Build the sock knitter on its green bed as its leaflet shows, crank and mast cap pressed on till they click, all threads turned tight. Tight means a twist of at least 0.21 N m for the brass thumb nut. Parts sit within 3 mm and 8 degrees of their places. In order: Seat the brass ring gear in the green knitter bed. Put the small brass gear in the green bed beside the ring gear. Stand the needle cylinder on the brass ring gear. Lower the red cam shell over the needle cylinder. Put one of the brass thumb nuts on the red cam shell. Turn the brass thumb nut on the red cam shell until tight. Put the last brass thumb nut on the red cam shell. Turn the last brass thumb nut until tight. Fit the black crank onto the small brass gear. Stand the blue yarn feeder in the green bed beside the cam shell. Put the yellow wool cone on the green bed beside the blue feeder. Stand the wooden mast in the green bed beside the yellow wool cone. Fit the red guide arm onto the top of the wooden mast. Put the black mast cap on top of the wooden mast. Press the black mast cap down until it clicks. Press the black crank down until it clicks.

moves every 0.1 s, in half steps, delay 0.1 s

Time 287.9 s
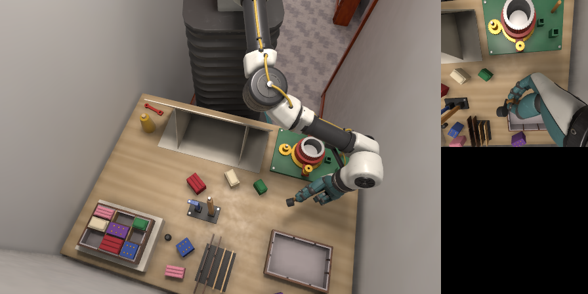C564 R558701304426558464542580542005t516535624i524555625m507555625r490543556l478542551e524633355

R492500519520468504500
R493500517520466502500
R495498517522466502500
R495498517520466502500
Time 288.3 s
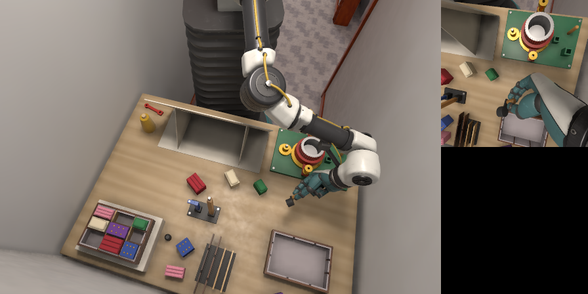C564 R557702306435562456528574562005t516535624i524555625m507555625r490543556l478542551e522631355

R496500522520466502500
R496500520520468502500
R498500520523468501500
R498500522523468501500
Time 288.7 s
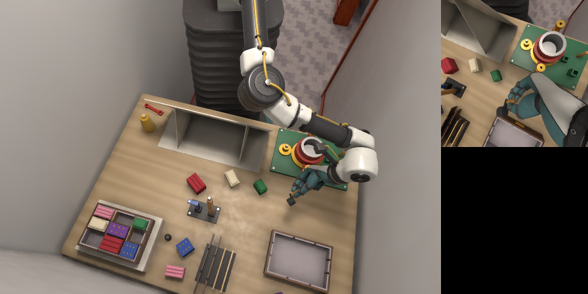C564 R557703309445568451510563577005t516535624i524555625m507555625r490543556l478542551e521630354

R498498522521466500500
R497500524521466500500
R499500525521468498500
R498500527523468499500
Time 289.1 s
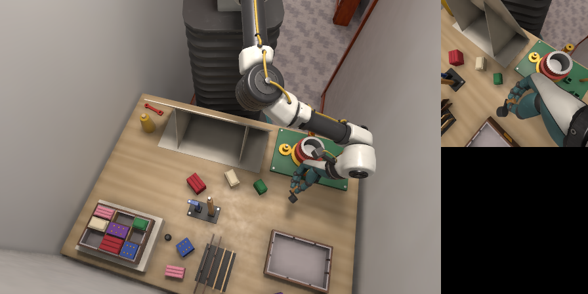C564 R557704313457576451490550586005t516535624i524555625m507555625r490543556l478542551e520628353

R500498527523468499500
R500500529523468499500
R499500531523468499500
R498500533523468499500
